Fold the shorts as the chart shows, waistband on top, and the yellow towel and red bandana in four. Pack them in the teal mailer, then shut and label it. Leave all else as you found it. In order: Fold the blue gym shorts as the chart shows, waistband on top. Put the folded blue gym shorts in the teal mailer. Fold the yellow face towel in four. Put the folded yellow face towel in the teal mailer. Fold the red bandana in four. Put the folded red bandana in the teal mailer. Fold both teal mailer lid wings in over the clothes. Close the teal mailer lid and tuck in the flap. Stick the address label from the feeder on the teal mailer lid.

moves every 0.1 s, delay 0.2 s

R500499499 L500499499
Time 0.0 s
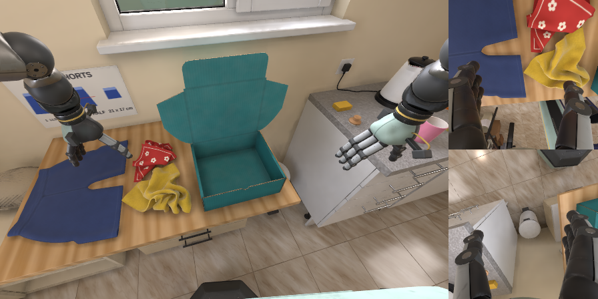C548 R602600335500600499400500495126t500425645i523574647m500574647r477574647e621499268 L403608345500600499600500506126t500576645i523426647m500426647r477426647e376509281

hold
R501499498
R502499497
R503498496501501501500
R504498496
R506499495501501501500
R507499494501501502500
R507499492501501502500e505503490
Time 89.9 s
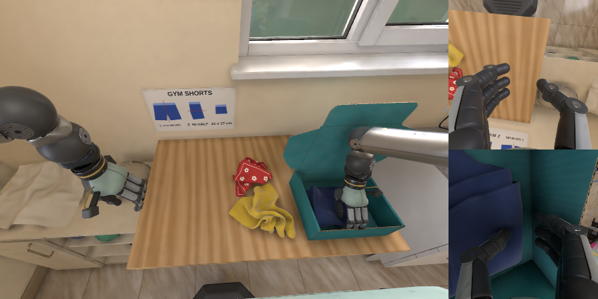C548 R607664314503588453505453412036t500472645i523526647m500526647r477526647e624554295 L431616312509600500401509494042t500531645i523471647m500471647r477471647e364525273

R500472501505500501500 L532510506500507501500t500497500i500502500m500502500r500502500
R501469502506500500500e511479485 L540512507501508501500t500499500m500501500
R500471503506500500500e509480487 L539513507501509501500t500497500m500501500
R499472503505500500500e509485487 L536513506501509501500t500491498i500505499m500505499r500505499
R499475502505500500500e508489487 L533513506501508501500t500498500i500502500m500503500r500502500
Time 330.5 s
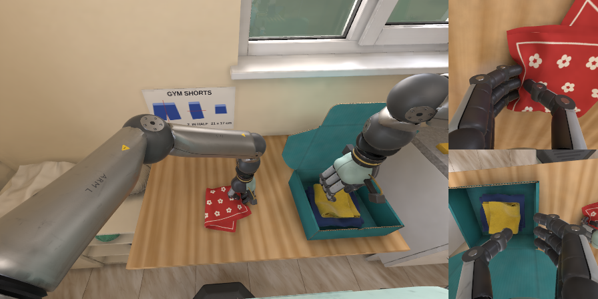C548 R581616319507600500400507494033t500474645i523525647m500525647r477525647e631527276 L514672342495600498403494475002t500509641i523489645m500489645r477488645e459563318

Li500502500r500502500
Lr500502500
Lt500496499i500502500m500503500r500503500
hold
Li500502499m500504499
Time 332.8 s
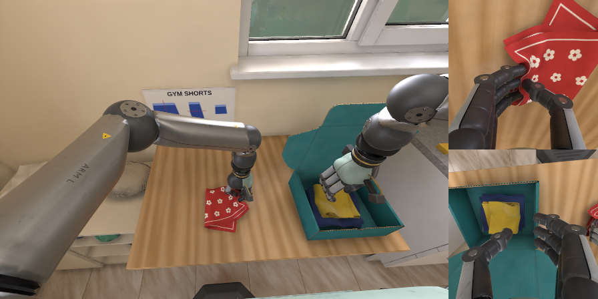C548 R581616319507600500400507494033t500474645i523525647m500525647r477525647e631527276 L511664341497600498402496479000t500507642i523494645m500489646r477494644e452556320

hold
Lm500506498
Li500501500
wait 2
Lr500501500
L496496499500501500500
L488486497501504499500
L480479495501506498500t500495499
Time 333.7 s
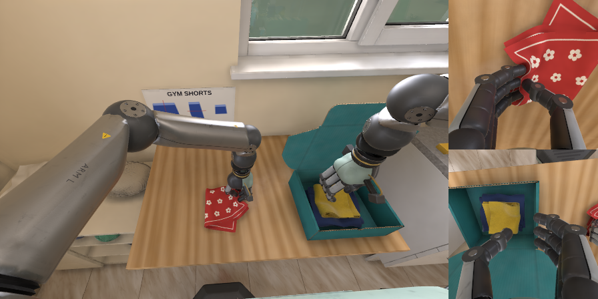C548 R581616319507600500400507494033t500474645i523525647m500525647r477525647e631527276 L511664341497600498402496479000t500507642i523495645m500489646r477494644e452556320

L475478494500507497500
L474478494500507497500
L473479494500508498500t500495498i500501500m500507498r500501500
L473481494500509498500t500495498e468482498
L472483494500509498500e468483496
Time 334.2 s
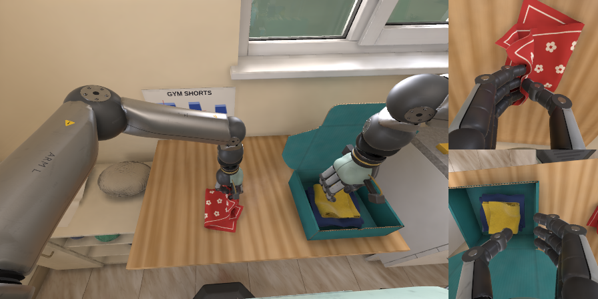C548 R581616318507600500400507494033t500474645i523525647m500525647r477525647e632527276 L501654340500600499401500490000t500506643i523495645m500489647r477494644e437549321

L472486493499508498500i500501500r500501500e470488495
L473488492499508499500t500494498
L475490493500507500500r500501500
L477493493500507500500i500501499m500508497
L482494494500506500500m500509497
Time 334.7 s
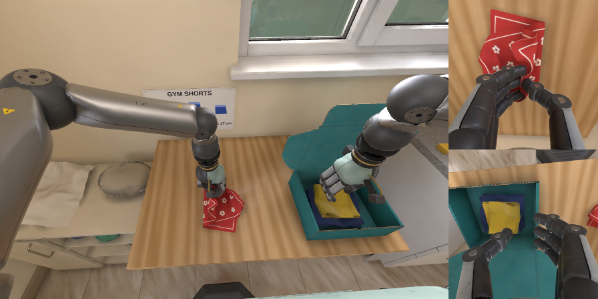C548 R581617319507600500400507494033t500474645i523525647m500525647r477525647e632527276 L486646337504600499400504506000t500506643i523496645m500489647r477495645e420541319

L490497496t500494497i500502500r500502500
Li500501500
hold
L500499499m500510497
hold
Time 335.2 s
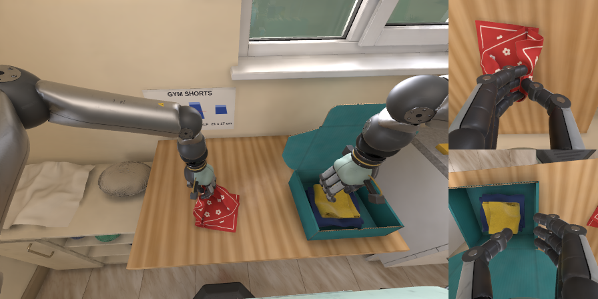C548 R581617319507600500400507494033t500474645i523525647m500525647r477525647e632527276 L479644335504600499401504514000t500506643i523497645m500488647r477496645e413539317

Lt500493497
Li500501500
hold
hold
Lr500501499
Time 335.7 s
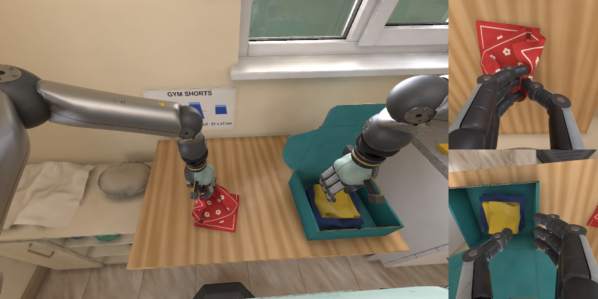C548 R581617319507600500400507494033t500474645i523525647m500525647r477525647e632527276 L479644335503600498401504514000t500506643i523498644m500489648r477497645e413539317

hold
hold
Lr500501500
hold
hold
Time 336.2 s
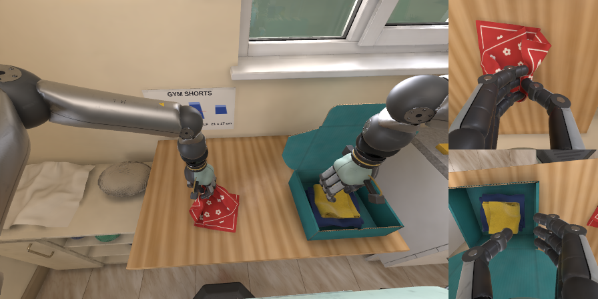C548 R581617319507600500400507494033t500474645i523525647m500525647r477525647e632527276 L479644335503600498401504514000t500506643i523498644m500489648r477497644e413539317

hold
hold
hold
L485503500500500498500
L470507501500500496500
L465509502499500495500e465504486
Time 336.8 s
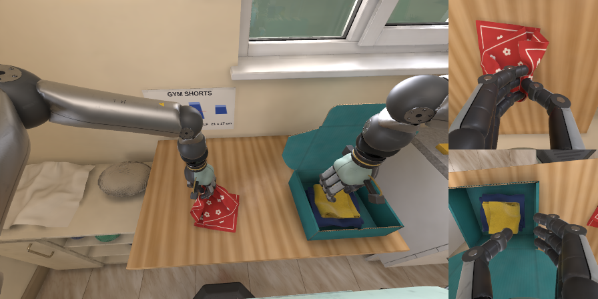C548 R581617319507600500400507494033t500474645i523525647m500525647r477525647e632527276 L479644335504600498401504514000t500506643i523498644m500489648r477497645e413539317

L467511503499500495500
L470514503500500494500
L472516503500500494500
L472519503499500494500
L475520504499500493500
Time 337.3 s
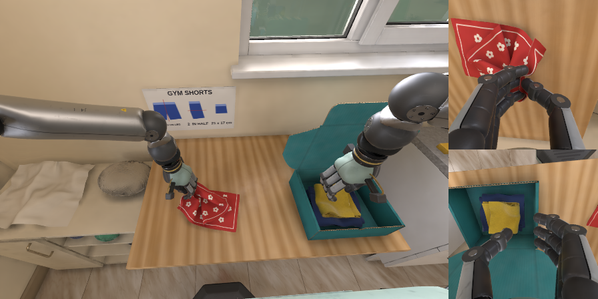C548 R581616319507600500400507494033t500474645i523525647m500525647r477525647e632527276 L462650337514599497402514514000t500506643i523498644m500489648r477497645e395541310

L477522503500500494500
L481520502500500495500
L488512501t500496498i500498500m500508497r500499500
L494503500t500501500i500495501m500505498r500496501
L497499500t500508502i500490503m500499499r500491502
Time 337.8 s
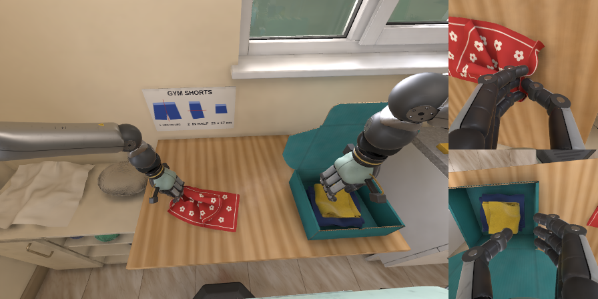C548 R581616319507600500400507494033t500474645i523525647m500525647r477525647e632527276 L450661339524597495404524513000t500506643i523498644m500489648r477497645e384549302

Lt500505502i500494502m500502499r500494502e502497501
L498498499t500508501i500493501m500498499r500493501
L499496499t500503500i500498500m500500499r500498500
L499492499500501503500t500505500i500495500m500496500r500495500
L500485499501502506500t500501500i500498500m500499500r500499500
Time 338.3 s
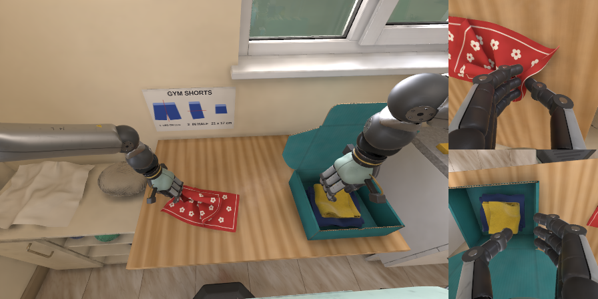C548 R581616319507600500400507494033t500474645i523525647m500525647r477525647e632527276 L449661339524597496404524513006t500512645i523490646m500489647r477489647e383549302

L501476499501503507500t500504500i500495500m500495500r500496500
L502472499501504506500t500507500i500493500m500493500r500493500
L501481499t500508500i500492500m500492500r500492500
hold
L499499499500500501500
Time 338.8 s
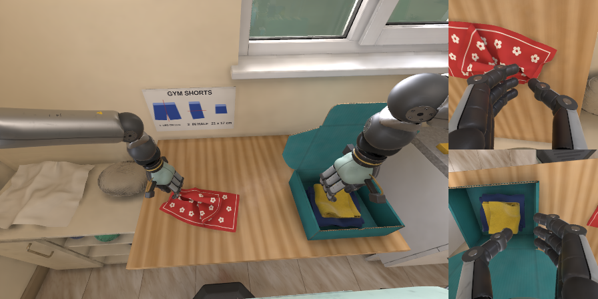C548 R581616319507600500400507494033t500474645i523525647m500525647r477525647e632527276 L449650339514599497403515518017t500518645i523483646m500483646r477483647e385543303

hold
L499500499500500500500m500499500r500499500
R496500498t500501500i500499500r500499500 L500499499500503500500
R478504497500501500500 L500494503501519500500e510491506
R459509496500503501500 L501489507502537501500e517483510
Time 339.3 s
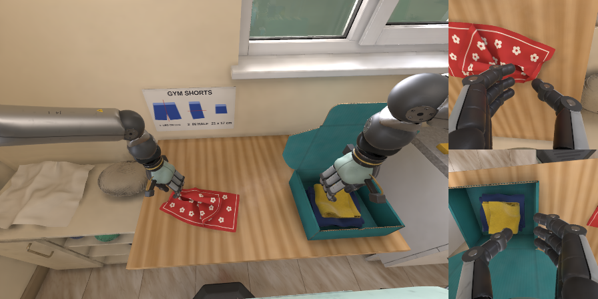C548 R581616319507600500400507494033t500474645i523525647m500525647r477525647e632527276 L449650339513599496403514519026t500523645i523479646m500479647r477479647e386542304

R450514496500504501500 L501487510502545501500e520483511
R450516496500503502500 L502488509502545501500t500501500i500499500e523483511
R450518496500503502500t500501500m500499500 L504488508502545501500e524486511
R452519494500503502500 L505489507502545501500e521493510
R453520495500503502500 L505492506502546501500
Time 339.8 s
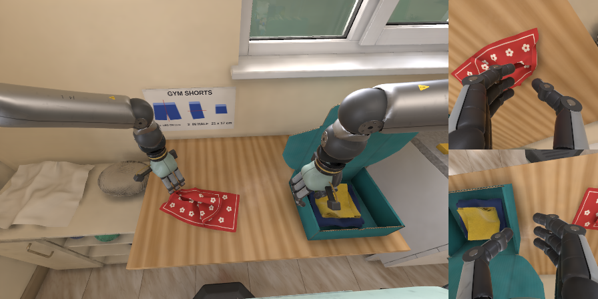C548 R559623317506600500400506500032t500474645i523524647m500525647r477524647e619521293 L450645343507599492439511579027t500523645i523478646m500479647r477478647e394534308

R453522496500504502500i500499500 L506493507503546501500e520493508
R453525496501504503500m500499500r500499500 L506495506502544500500e518494507
R450529496501504504500t500501500 L507495506501544499500e514499506
R451532496500505503500t500503499i500498499m500498499r500498499 L508495506501544499500e513499505
R453534497500505503500t500501500i500499500m500499500r500499500 L510497505502544499500e515497505
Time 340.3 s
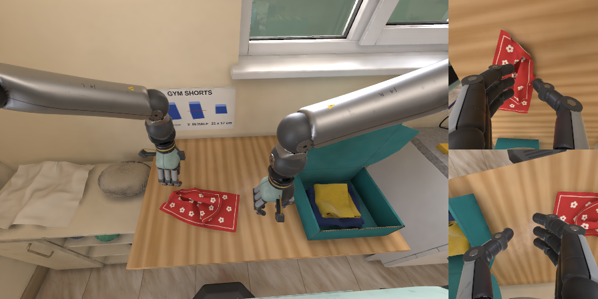C548 R532636316503600500400503507030t500475645i523523647m500523647r477523647e595525314 L453641348499600492521508597027t500524645i523478647m500479647r477478647e404529312

R459534498501504504500 L512496506502544499500e514499505
R468533499501504503500 L513496505501544499500e514499505
R477531499 L514497505501545499500
R485527500 L514498505501544499500e513499504
R490525500501500501500 L516498504501544499500e513501504
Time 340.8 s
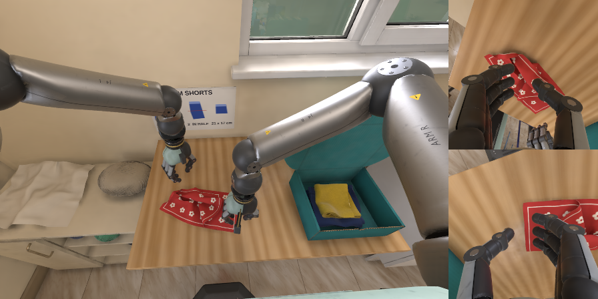C548 R510655315499600500401499515028t500476645i523522647m500522647r477522646e572540325 L459639351496600496587505549027t500524645i523478647m500479647r477478647e412528314

R494522500 L515499504501540499500
R497513500 L509499502501525499500
L503499499500509499500
hold
hold
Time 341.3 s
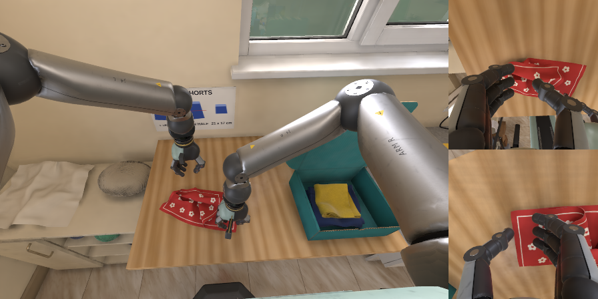C548 R506666316498600500401498515028t500476645i523522647m500522647r477522646e565550327 L465639354497600499599503487027t500524645i523478647m500479647r477478647e418526315

L500499499
hold
R501499500 L501499499
R502499500 L501499499
L501499499
hold
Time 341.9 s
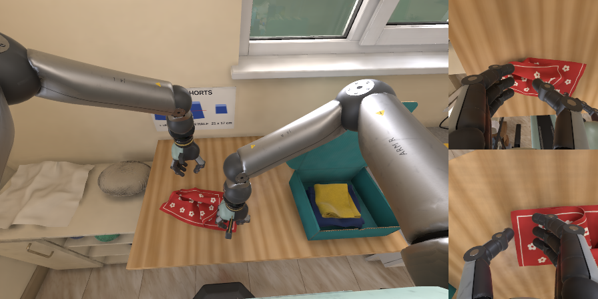C548 R506666316498600500401498515028t500476645i523522647m500522647r477522646e566550327 L466639354497600499599503486027t500524645i523478647m500479647r477478647e418526315

hold
L500499499
R501503497500500501500
R503510495
R504513495
R502511497e499507500
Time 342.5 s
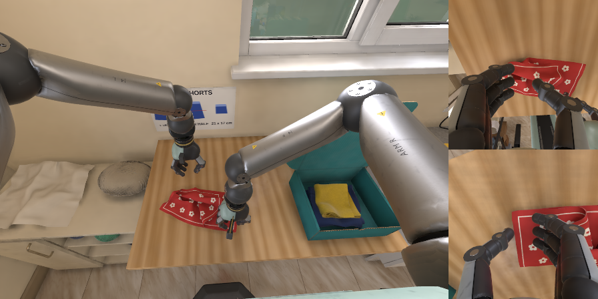C548 R507667315497600500401497515028t500476645i523522647m500522647r477522646e567551327 L466639354497600499599503486027t500524645i523478647m500479647r477478647e418526315

R501508499e498504500
R500505499e498503500
R500503499
R500503499500500501500t500503500i500498500m500498500r500498500
Rt500507498i500496499m500497499r500497499
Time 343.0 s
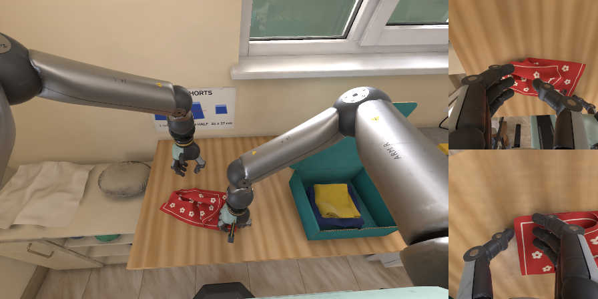C548 R507672315497600500401497515028t500476645i523522647m500522647r477522646e566554327 L466639354497600499599503486027t500524645i523478647m500479647r477478647e418526316

R499503499t500510497i500495499m500495499r500495499
Rt500508498m500496499
R499502499501500501500t500508498i500496499m500496499r500496499
Rt500506499i500496500m500496500r500496500
R501501499500500501500t500505499m500497500
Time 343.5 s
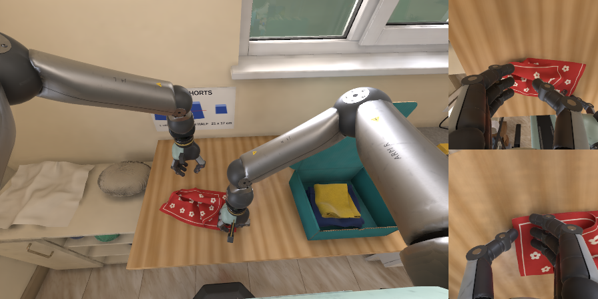C548 R507672315496600500401496515016t500484643i523517645m500518645r477518645e566554327 L466639354497600499599503486027t500524645i523478647m500479647r477478647e418526315

R501501499t500504499i500497500m500497500r500497500
Rt500504499i500497499m500496499r500497499
R501501499500500500500i500497499r500497499
R500501499i500497500
R500501499500500501500t500502500m500497500r500498500
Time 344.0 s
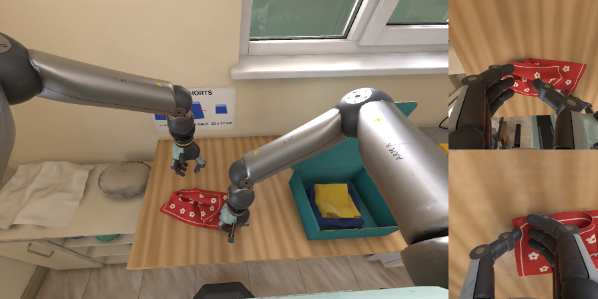C548 R506672315494600501401494515007t500489641i523513645m500514645r477514645e568554327 L466639354497600499599503486027t500524645i523478647m500479647r477478647e418526315

Rt500502500r500498500
Ri500498500m500497500r500498500
Rt500502500i500498500r500498500
Ri500498500m500497500r500498500
R502501499t500502500i500498500r500498500
Ri500498500m500497500r500498500
Rt500502500i500498500r500498500
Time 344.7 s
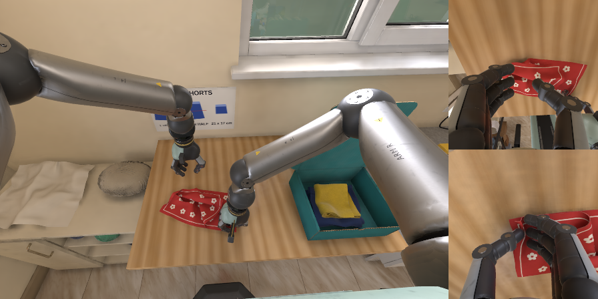C548 R506672315493600501401493515001t500493641i523510645m500511645r477511645e569555327 L466639354497600499599503486027t500524645i523478647m500479647r477478647e418526315

Ri500498500m500496499r500498500
Rt500503499i500498500r500498500
Ri500498500r500498500
R501500499m500495499
R499499499500500498500
R497498499500500497500t500501500m500496499
R496497499t500497501i500503501m500499500r500502500
R497496499500500498500t500492503i500507502m500503501r500507502
R498495499t500489503i500509502m500506501r500509502
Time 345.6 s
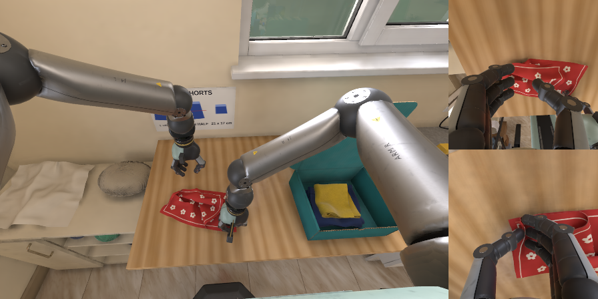C548 R505672315495600501401495515000t500493642i523507645m500511646r477508645e566554327 L466639354497600499599503486027t500524645i523478647m500479647r477478647e418526315

R499495499t500492502i500506501m500504501r500506501
R500496499t500492501i500506500m500506500r500506500
R500496500t500497501i500502500m500502500r500502500
R500495500t500495500i500505500m500505500r500505500
R500495500t500494500i500505500m500505500r500505500
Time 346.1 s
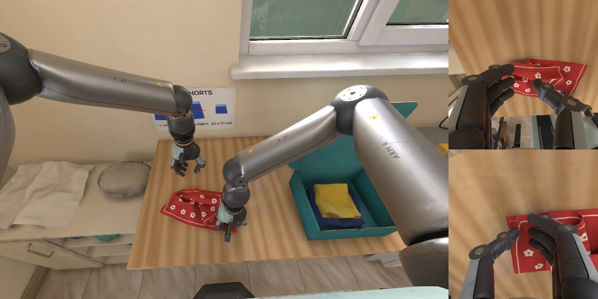C548 R504670315497600501401497515014t500483645i523515646m500516647r477516647e564553327 L466639354497600499599503486027t500524645i523478647m500479647r477478647e418526315

Rt500495500i500505500
R500499499
hold
hold
R498507498
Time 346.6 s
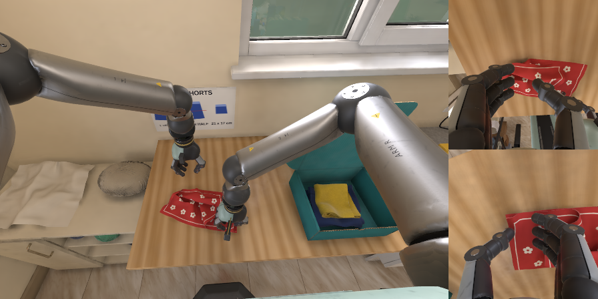C548 R504668315497600500401497515027t500477645i523522646m500522647r477522647e565552327 L466639354497600499599503486027t500524645i523478647m500479647r477478647e418526315

R496513496
R497510497
R499504498i500498500m500498500r500498500
R500504499500500501500t500503500
R500504499500501502500t500508498i500496499m500496499r500496499
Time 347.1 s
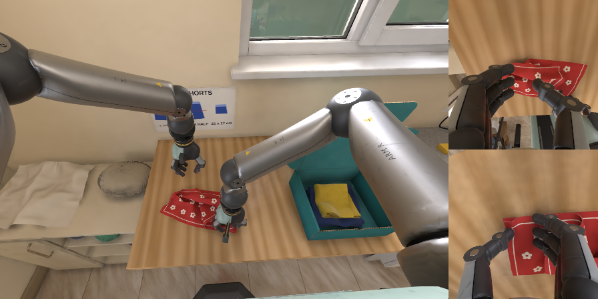C548 R503672315497600500401497515027t500477644i523522646m500522647r477522647e563555327 L466639354497600499599503486027t500524645i523478647m500479647r477478647e418526316

Rt500512496i500494498m500494498r500494498
R500503499500500503500t500512496i500494498m500494498r500494498
hold
R501501499501500502500t500506499i500496500m500497500r500497500
Ri500497500m500497500r500497500
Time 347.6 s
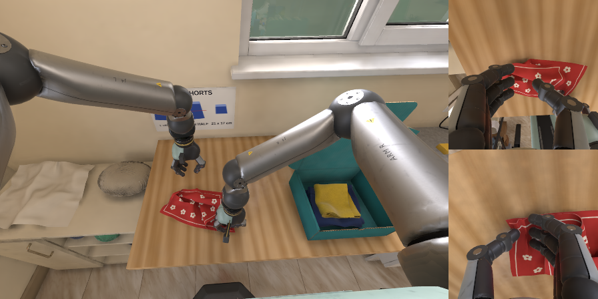C548 R503672315495600500401495515011t500487641i523516645m500515645r477516645e564555327 L466639354497600499599503486027t500524645i523478647m500479647r477478647e418526315

R501500498500500502500t500503500i500497500m500497500
Rt500503500i500497500m500497500r500497500
R501500499500500501500t500503500i500497500m500497500r500497500
R500500499501500501500t500503500i500497500r500497500
R500500499501500501500t500503499i500497499m500496499r500497499e501499500
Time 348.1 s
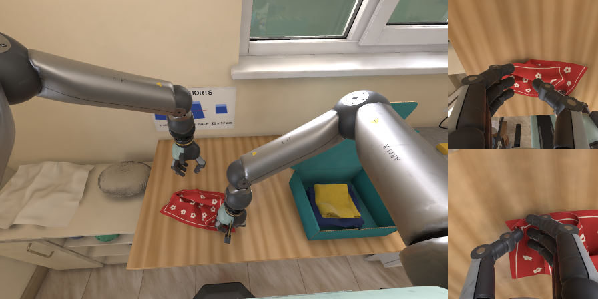C548 R503672315492600501402492515003t500491641i523513645m500512645r477512645e567556327 L466639354497600499599503486027t500524645i523478647m500479647r477478647e418526315

R501500499500500502500t500504499i500497499r500497499e502499499
Ri500497499m500495499
Rr500498500
Ri500498500
Rt500503499r500498500
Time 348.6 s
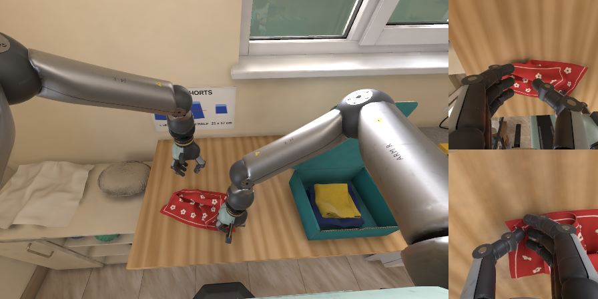C548 R503672315490599501402490515001t500493641i523509644m500512646r477509644e568555327 L466639354497600499599503486027t500524645i523478647m500479647r477478647e418526315

Rt500504499m500494498
Ri500499500
hold
Rt500504499i500498500r500498500
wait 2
R500498499t500505498m500493498r500497499
R500496499501500500500
R500494499505500500500i500499500m500492498
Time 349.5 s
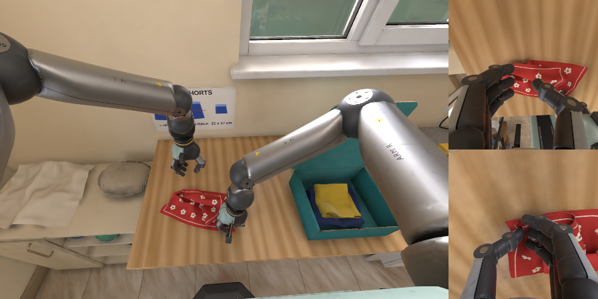C548 R503672315490599501402490515001t500494641i523507645m500512646r477508645e568555327 L466639354497600499599503486027t500524645i523478647m500479647r477478647e418526315

R500492498510500499500i500499500
R500491498512500498500i500499500
R499491498512501498500i500499500r500499500
R500491499512501498500
R500491500511500499500i500499500
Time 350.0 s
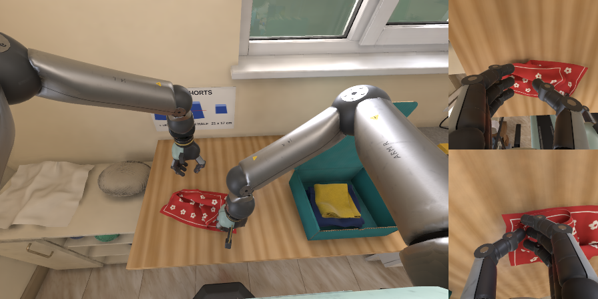C548 R503668315492598516402489514000t500495641i523505644m500512647r477505644e565553327 L466639354497600499599503486027t500524645i523478647m500479647r477478647e418526315

R500494500507500499500r500499500
Rt500505499
hold
Rt500505498m500492497
Rt500506498i500499500m500491497r500499500
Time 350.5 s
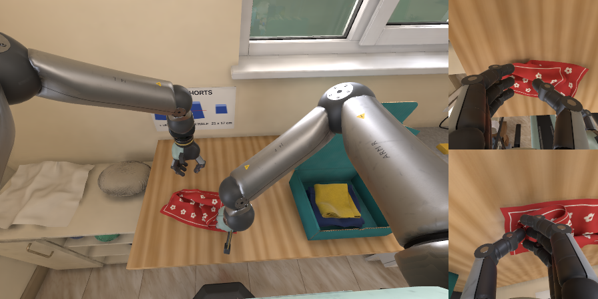C548 R503665315493596528401489513000t500495642i523505644m500512647r477504644e558552327 L466639354497600499599503486027t500524645i523478647m500479647r477478647e418526315

R499499504498499500500 L498500497500497500500
R496499519494497499500m500490497e513492501 L491501492500492500500
R494498531490495499500i500498500r500499500e516488500 L486503489500488500500
R494497533488495499500t500506497 L484504489501485499500
R494498528488495499500r500498500 L484504488500485499500
R496498521488494499500t500507497m500489497 L485504488500486499500
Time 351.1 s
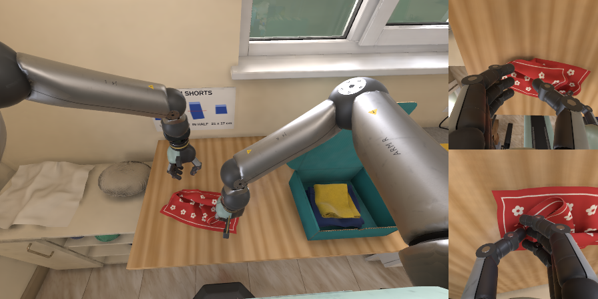C548 R502666325494598517401492509000t500496642i523503644m500512648r477503644e562549327 L461640351497600499600503500027t500524645i523478647m500479647r477478647e414527315

R498498513490495499500t500506497m500489496 L487505489500486499500
R499498507495496499500t500502499i500503500m500492497r500503500 L487505489500485500500
R500499503499496500500t500495502i500506502m500497498r500507502 L488505488500485500500i500501500
R501499501500496500500t500489502i500511502m500501498r500511502 L489506489500486499500
R501499500500496500500t500492503i500506502m500499499r500506502 L490507490500486499500
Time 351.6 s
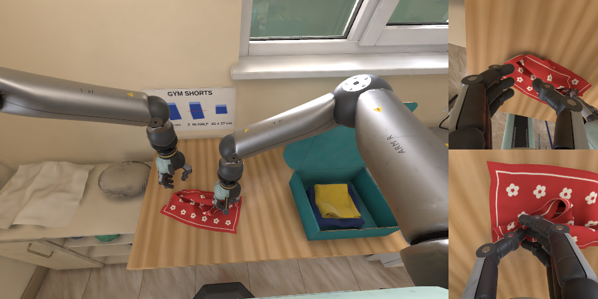C548 R500665333495600500400495501000t500495642i523503644m500512648r477503644e563548327 L454643345499600499596501528027t500524645i523478647m500479647r477478647e403530311

R500499500500497500500t500491502i500507501m500504500r500507501 L490507490500485500500
R501495499501493500500t500496500i500503500m500502500r500503500 L490507490500485500500
R502485496501483499500t500495500i500505500m500505500r500506500 L491507491501485500500
R503477493500475499500t500499500i500502500m500502500r500502500e498476499 L492508490501485500500
R503474491500471499500t500496500i500504500m500505500r500504500e498474498 L492508489500485500500
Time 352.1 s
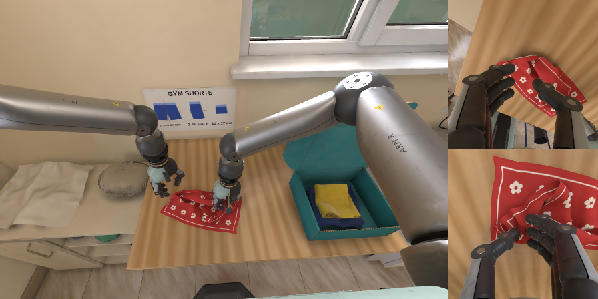C548 R500664333495600500401495489010t500485645i523513646m500513646r477513646e563547327 L448648340501600499584500554027t500524645i523479646m500479647r477478647e395534308

R504479488501469499500t500494500i500506500m500506500r500506500e496477497 L492509490500485500500
R504490485502465498500t500494500e491482497 L492510490500485500500
R504499482502462498500t500498500i500502500m500501500r500501500e488487498 L493510492500485500500
R504503479502461499500t500497500i500503500m500502500r500502500e489493499 L493510492500485500500
R504506476502460499500i500502500e495504501 L494511491501485500500
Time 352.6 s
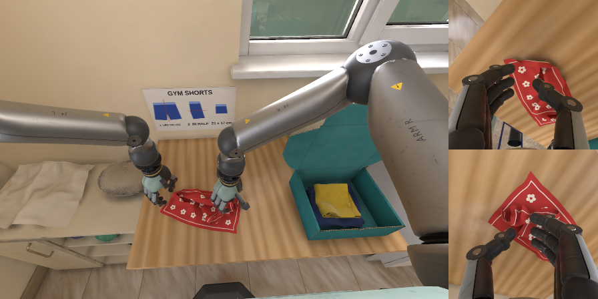C548 R502653328498600499425498434023t500479645i523520646m500520646r477520646e561533326 L443652336501600500565500576027t500524645i523479646m500479647r477478647e389538305

R505511472502460498500e497516503 L496511491501485500500
R504512476502467499500e500521503 L497509493500488500500
R502506487501482500500e502514502 L499504496500494500500
R502501496
hold
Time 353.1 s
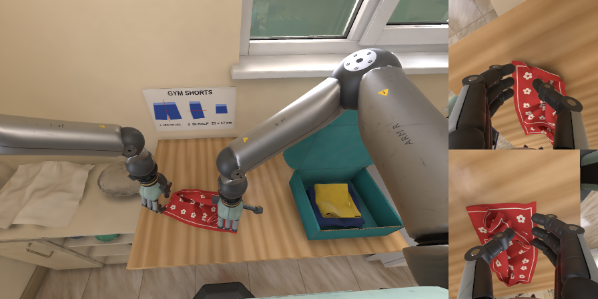C548 R504658315500600502483502401026t500477645i523522647m500521646r477521646e558537327 L440658332501600500544499590027t500524645i523479646m500479647r477478647e386543303

L500500499
R501502498 L501502498
R503509495 L501508495499499501500
R505514493499501500500 L502514493499498501500
R506515493 L502515493500498500500
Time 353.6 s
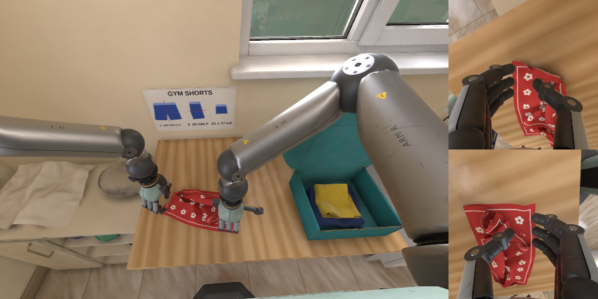C548 R504660315500600502485502401026t500477645i523522647m500521646r477521646e559539327 L440660332501600501543499590027t500524645i523479646m500479647r477478647e386544303

R505514494e505519501 L502514494500498500500
R503513495499501500500e508521501 L501513496499498500500e502515502
R503512497e506518500 L501512497e501518500
R502512499 L501511498500499501500e501517500
R500511499 L501510499
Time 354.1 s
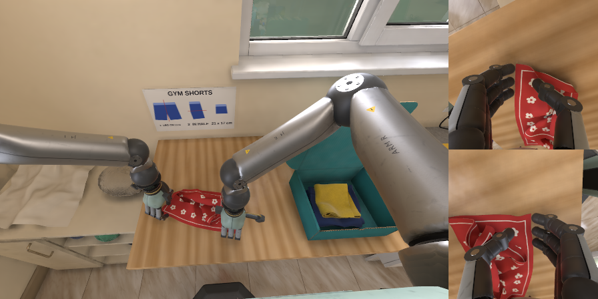C548 R506668312500600500483500401026t500477645i523522647m500521646r477521646e560547328 L440668329500600499540501592027t500524645i523479646m500479647r477478647e387550304

R500508499 L501508499
R501505499t500502500i500498500m500498500r500498500 L501505499t500497500i500502500m500502500r500502500
R501503500t500503500m500499500r500499500 L501503500t500497500
R501502501t500506498i500497499m500497499r500497499 L501502501t500493498i500503499m500504499r500504499
R501502502500500500500t500510497i500495499m500496499r500496499 L501502501t500489496i500505498m500506498r500506498
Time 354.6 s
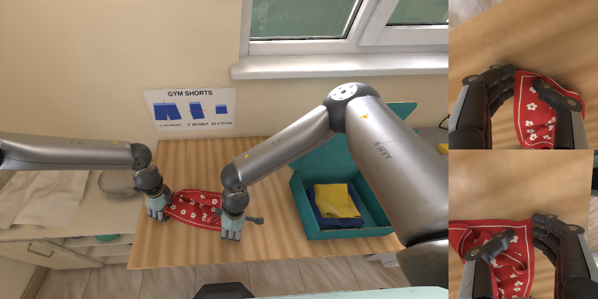C548 R506672312500600500483500401025t500477645i523521647m500520646r477520646e560552328 L441672330500600499539501592026t500523645i523479646m500479647r477479647e387555305

R501502502t500507498i500496499r500497499 L501502501500500499500t500490497i500505499
R502501502t500508498i500495499m500496499r500496499 L502501501r500504499
R502501503m500496499 L502501502i500503500m500503500r500503500
Rt500505499i500496500r500496500 L502501502501500500500t500497500i500504500r500503500
R502500502501500500500i500497500m500496500r500497500 L502501502m500502500
